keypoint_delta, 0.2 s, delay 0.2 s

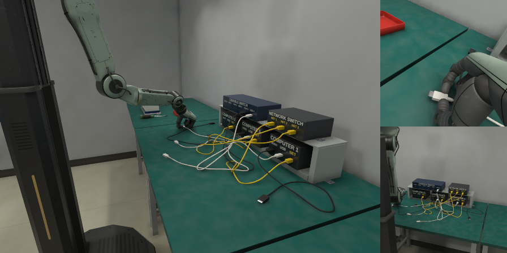R -48 410 1267, -24 93 28, 81 3 59, 2, tips 22 41 128, 28 70 130, 8 54 75, -13 52 67. Base. Camera 1211, -1 30 95, 100 2 0

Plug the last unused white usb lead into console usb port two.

R503503495505500502497500497t502503499i497496497m500500499r500501499 B500500500
